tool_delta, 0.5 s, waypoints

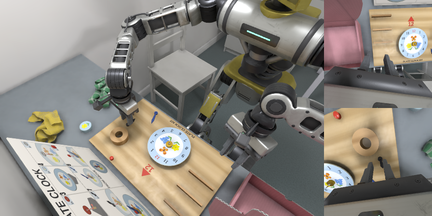R -139 619 462, 0 100 0, -71 0 71, 28. L 183 507 245, -26 95 -16, -52 0 86, 35. Base. Camera 1387, -1 77 64, 100 1 0

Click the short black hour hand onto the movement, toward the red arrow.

R502504511500500490500 B500500500
